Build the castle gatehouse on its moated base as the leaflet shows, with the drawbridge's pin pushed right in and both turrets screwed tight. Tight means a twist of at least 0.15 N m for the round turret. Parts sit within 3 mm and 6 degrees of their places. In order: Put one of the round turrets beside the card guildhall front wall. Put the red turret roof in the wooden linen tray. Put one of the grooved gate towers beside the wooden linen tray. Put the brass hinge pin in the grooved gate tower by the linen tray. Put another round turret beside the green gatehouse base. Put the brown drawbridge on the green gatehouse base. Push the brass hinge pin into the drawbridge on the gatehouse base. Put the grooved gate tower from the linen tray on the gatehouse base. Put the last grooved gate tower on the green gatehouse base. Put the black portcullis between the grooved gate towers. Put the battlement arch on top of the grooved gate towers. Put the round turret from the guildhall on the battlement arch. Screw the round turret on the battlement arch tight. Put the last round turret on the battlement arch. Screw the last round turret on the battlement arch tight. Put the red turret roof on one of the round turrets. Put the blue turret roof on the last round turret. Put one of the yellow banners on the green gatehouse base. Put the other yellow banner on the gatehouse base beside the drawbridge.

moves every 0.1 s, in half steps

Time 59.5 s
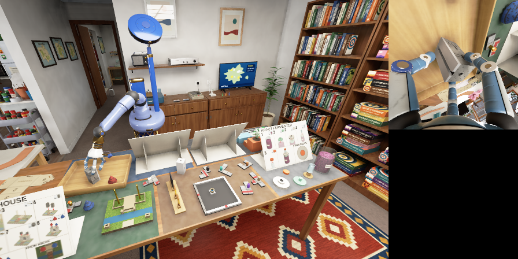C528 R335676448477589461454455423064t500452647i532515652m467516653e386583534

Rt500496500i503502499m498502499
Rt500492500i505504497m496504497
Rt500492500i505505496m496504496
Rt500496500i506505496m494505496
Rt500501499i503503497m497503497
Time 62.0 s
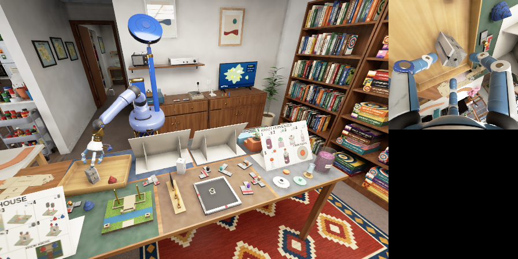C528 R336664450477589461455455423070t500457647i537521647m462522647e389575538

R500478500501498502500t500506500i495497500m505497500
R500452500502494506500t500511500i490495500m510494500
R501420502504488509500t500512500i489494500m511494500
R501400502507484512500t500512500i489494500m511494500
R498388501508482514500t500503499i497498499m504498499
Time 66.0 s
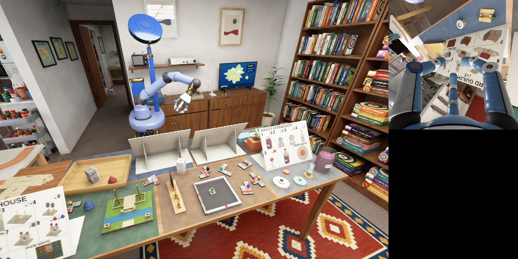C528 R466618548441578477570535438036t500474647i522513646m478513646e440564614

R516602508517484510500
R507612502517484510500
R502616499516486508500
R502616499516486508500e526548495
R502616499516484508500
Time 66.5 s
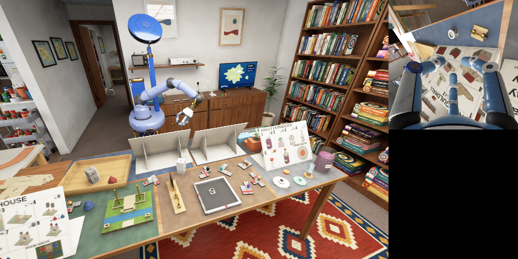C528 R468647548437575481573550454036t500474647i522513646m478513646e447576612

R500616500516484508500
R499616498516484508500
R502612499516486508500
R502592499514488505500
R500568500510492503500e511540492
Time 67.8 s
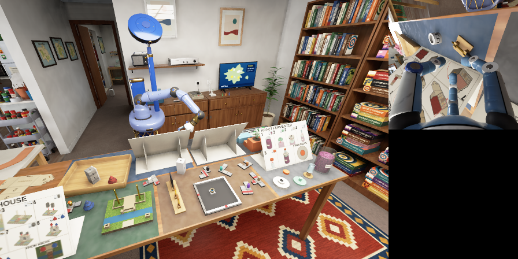C528 R468676549434573483574561472036t500474647i522513646m478513646e454595606

hold
R497526500t500501500i499499500m501499500
R496550498t500505498i494497498m506497498
R496562495502502499500t500502500i499499500m502499500
R495556496t500503499i497498499m504498499
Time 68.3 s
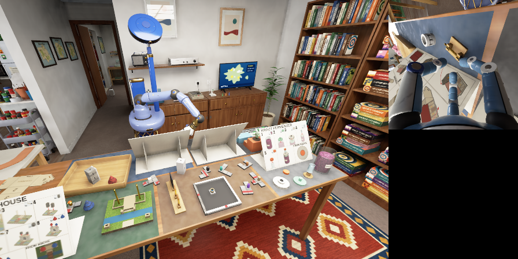C528 R467685548434573484574561471029t500477646i520511646m481511646e455600605

R495544496t500506498i492495497m508495497
R496532498t500501500i499500500m501499500
R496524498t500504499i494497498m505497498
R496520498t500496502i505503502m495503502
R497514500i504502502
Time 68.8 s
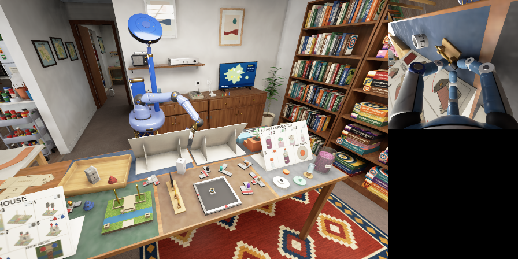C528 R466693548434573485574561471023t500479646i516510645m484509645e455605603

Rm495503502
hold
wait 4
Rt500492500i496498501m504498501
Rt500491501
Rt500491501
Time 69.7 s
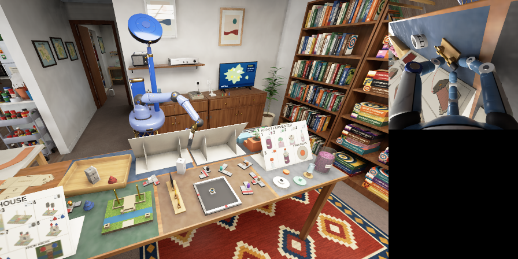C528 R466693548434573485574561471030t500471647i518510647m482510647e455605603

Rt500490501i496498501m504498501
Rt500491500i496498500m504498500
Rt500491500m504498500
Rt500491500i496497500m504498500
Rt500491499m504498500
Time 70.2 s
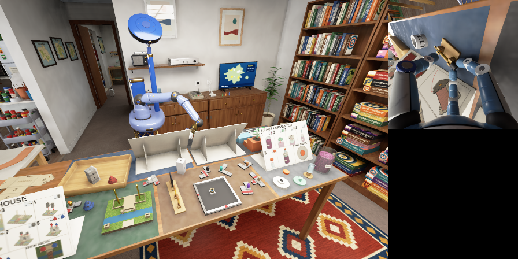C528 R466693548434573485574561471033t500458648i514508648m486508648e455605603

Rt500491499
Rt500493499m504498500
Rm505498499
hold
hold
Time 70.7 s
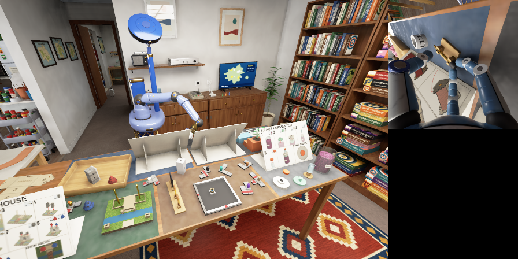C528 R466693548434573485574561471038t500448647i514506649m488506649e455605603

hold
R500492500
R500482500
R500472503
R498466507
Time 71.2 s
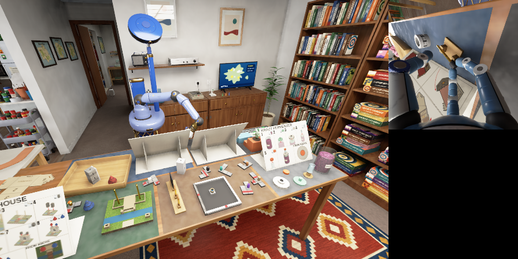C528 R466689548434574485574561472038t500448647i514506649m488506649e455602604

R496460511
R495460514e497470520
R496474508501502502500
hold
hold
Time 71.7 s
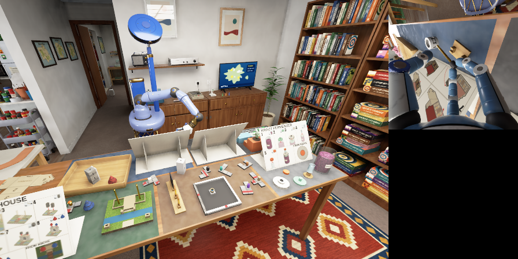C528 R465681550434573485574561471038t500448647i514506649m488506649e454596607

hold
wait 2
R500502500
hold
hold
R500480500496502498500
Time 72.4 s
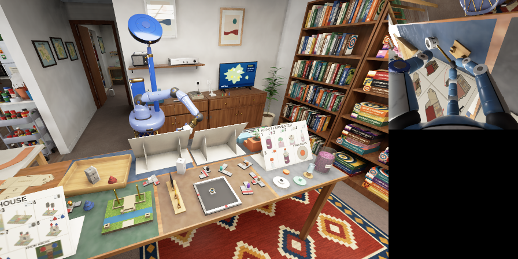C528 R465681550434573485574561471038t500448647i514506649m488506649e454596607

R500452500490506497500
R498422501484510495500
R498402501481512494500
R500390503480514493500e477436530
R500388503480514493500e476440528
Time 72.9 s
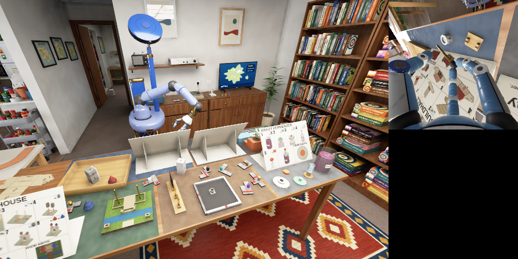C528 R465658550436575480574551455038t500448647i514506649m488506649e450583613

R498390501480514493500e475446524
R498390501480514493500e474448519
R498390501481516494500e473456518
R498392501481516494500
R492400496480514493500
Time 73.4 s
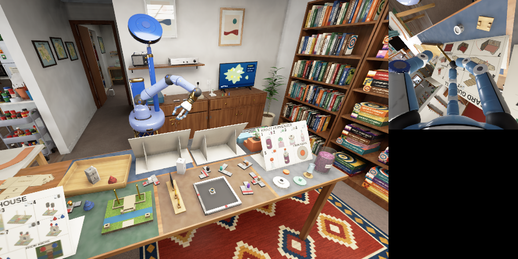C528 R465629550439575475570536438038t500448647i514506649m488506649e443570618

R482410489481514492500
R466430475481514492500
R451450462481514492500
R434472449481514492500e476472508
R421488442481514492500
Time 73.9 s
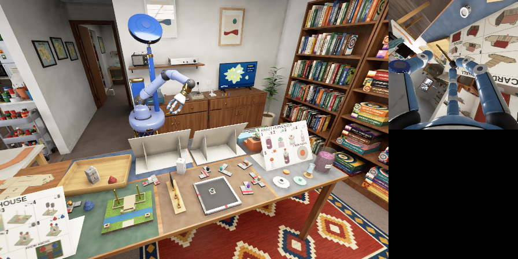C528 R453614541442576470563519425038t500448647i514506649m488506649e436560620

R413498435481514492500
R411500432480514490500
R411502432480514490500
R411502432482514489500e484482489
R411502432482514489500
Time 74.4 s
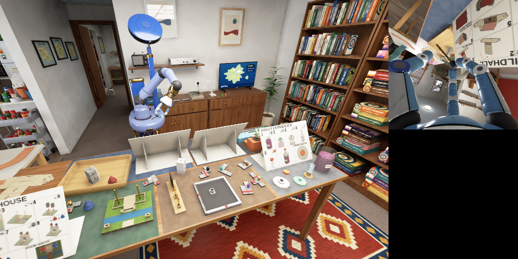C528 R430614523445576465553500415038t500448647i514506649m488506649e431554617

R411502432482512489500
R411504432482512489500
R409502433482514489500
R411502432482514489500
R411502432482512489500e490494460
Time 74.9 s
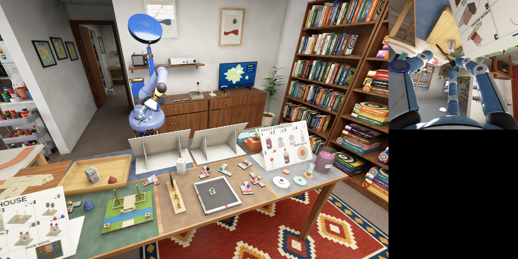C528 R407614505448576461541481411038t500448647i514506649m488506649e428551609

R411504432483512488500e489494456
R411502432482514486500
R410502430482514486500
R410502430482514486500
R410502430482512486500
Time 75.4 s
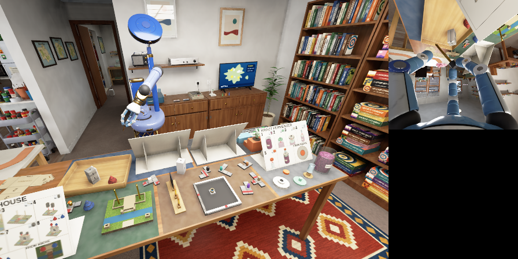C528 R384614487452576456525464410038t500448647i514506649m488506649e423549595

R410502430482512486500
R411502432483512488500
R413502431483512488500
R411502429482512486500
R410502430484514485500e451506432
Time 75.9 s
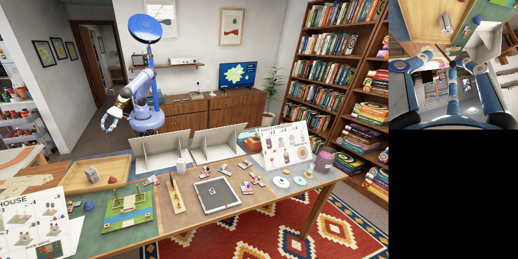C528 R361614468455575451509449414038t500448647i514506649m488506649e413549577

R410502430484514485500e447510430
R413504431484512485500e442512433
R415508434482512483500e439514436
R421516439484512482500e441518442
R437534450485512484500
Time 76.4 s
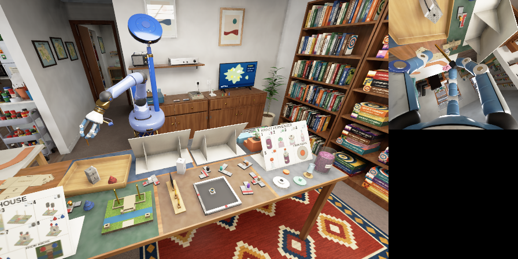C528 R339616452459574447490439422038t500448647i514506649m488506649e399553559

R451554462484512485500
R471576475484512485500
R484594485484512482500
R495608494486512481500
R499612498487510482500
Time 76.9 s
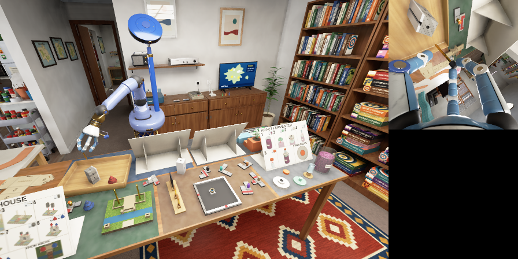C528 R334637447464573442471432433038t500448647i514506649m488506649e391559550

R500596500489508486500
R500570500492506489500
R503538500495504494500
R503516500
hold
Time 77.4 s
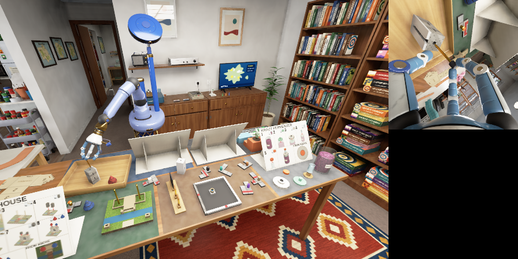C528 R334649447466572440464431437038t500448647i514506649m488506649e387562546

R498502501
hold
hold
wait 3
R500506500497500502500
R500510500492500506500
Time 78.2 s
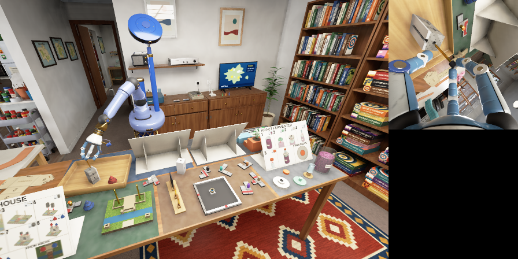C528 R334650447465571439464430438038t500448647i514506649m488506649e387562546

R500512500490500507500
R500510500492500506500
R501506502495500504500
R501504502
R502506499
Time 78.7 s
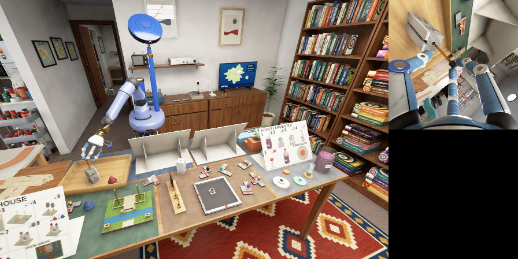C528 R334651447462567436467425442038t500448647i514506649m488506649e386562546

R499512498
R499514498
R500514500
R501516502
R500516500
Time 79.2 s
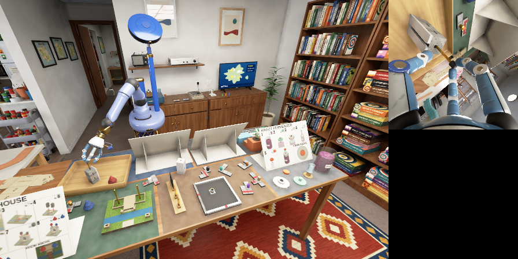C528 R334654447462567436467426442038t500448647i514506649m488506649e386563545

R498512501
hold
R500502500
hold
hold
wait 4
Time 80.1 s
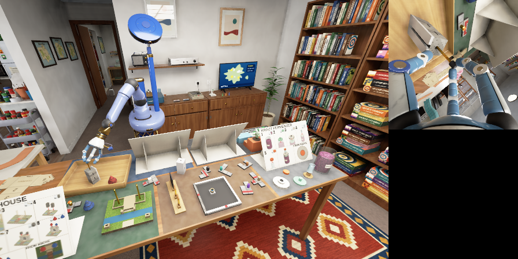C528 R334655446462567436467426442038t500448647i514506649m488506649e385564544

R500508503
R500516503
R500526503
R498534501
R498538501
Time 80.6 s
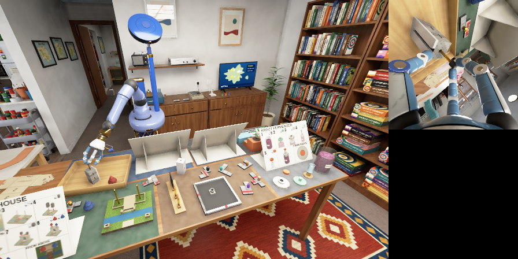C528 R334660447462567436467425442038t500448647i514506649m488506649e384566543

R500538500
R502534499
R500530500
R500524500
R501518502500498500500
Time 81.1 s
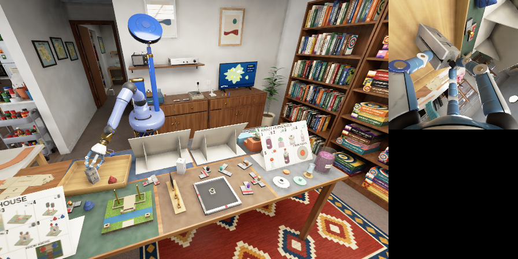C528 R334668447462567436467425442038t500448647i514506649m488506649e382570540

R498512501
R498506501
hold
hold
hold
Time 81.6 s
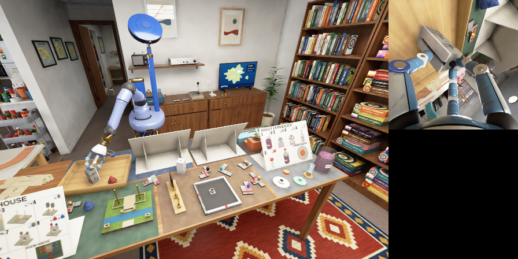C528 R334669447462567436467425442038t500448647i514506649m488506649e381570539

hold
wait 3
Ri498500499m502500499
Ri499500500m501500500
Rt500499500i501501500m499501500
Rt500498500i502501500m498501500
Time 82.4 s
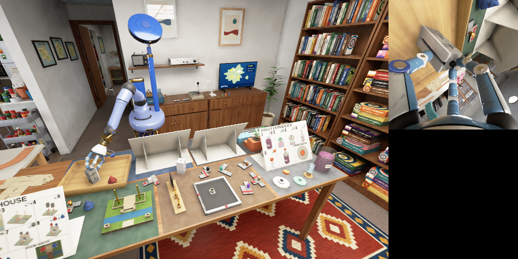C528 R334669447462567436467425442040t500448647i515507650m487506649e380570539

Rt500497500i502501500m498501500
Rt500496500i503502500m497502500
Rt500491500i508506498m491506498
Rt500487500i516510498m484510498
Rt500484500i522514498m477514498
Rt500490500i523514499m477514499
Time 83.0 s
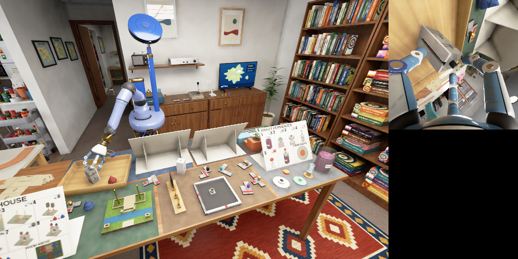C528 R334669447462567436467425442071t500433647i529516648m473515648e380570539

Rt500497500m483511499
Rt500502500i508505499
Rt500504500
Rt500504500
Rt500504500
Rt500505500
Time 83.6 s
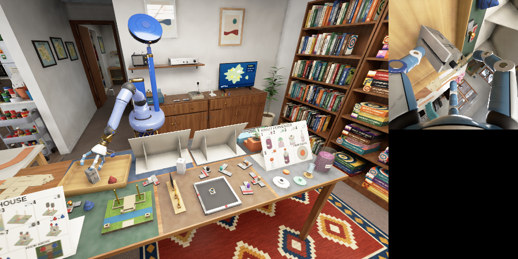C528 R334669447462567436467425442096t500433647i544525647m456526647e380570539

R502494503t500505500
R504478509t500505500
R508464514t500504500
R508460517t500505500
R509462516t500505500
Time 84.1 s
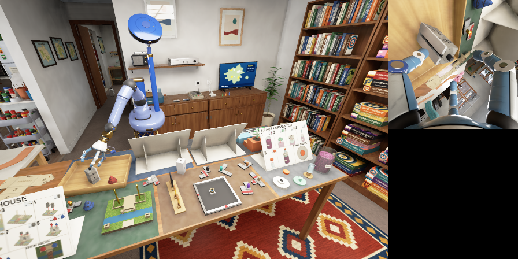C528 R335662449463566435468425442092t500441647i544525647m456526647e382565543

R509464516t500505500
R507472512t500504500
R502486506t500504500
Rt500504500
hold
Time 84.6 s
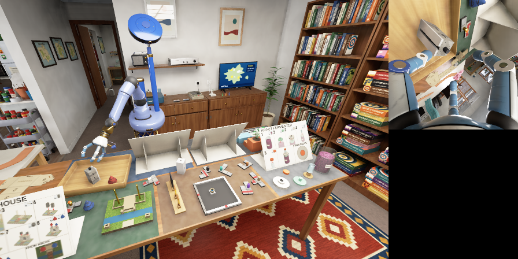C528 R336656452463567436468425442087t500447647i544525647m456526647e385561547

hold
hold
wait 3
R500478500505496504500t500505500i495498500m504497500
R498450501510492507500
R501420502514486509500t500505500m504497500
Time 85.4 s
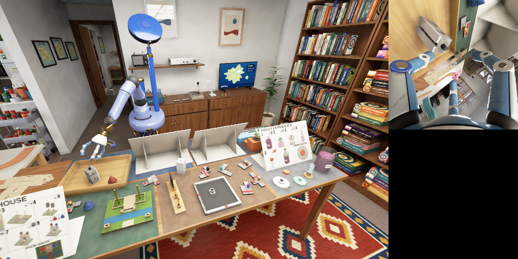C528 R336651452463568437471427438080t500452647i541524647m458524647e388559549

R502404503520482510500t500505500i496497500m504498500
R512408516524480512500t500505500i496498500m504498500
R526424528524478512500i495497499m505497499
R544448545524478512500i498499500m502499500e531468551
R556470558523478510500t500503500i496498500m504498500e535470556
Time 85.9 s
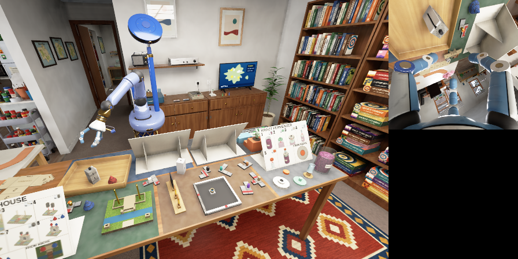C528 R342631457467576444492438422068t500458647i536521646m464521646e394550560

R570488570523476510500t500500499i501500501m500500501e535468563
R577498575523476510500t500499500i501500500
R580502580522476509500t500499500
R581504581522476509500
R581504581523474508500
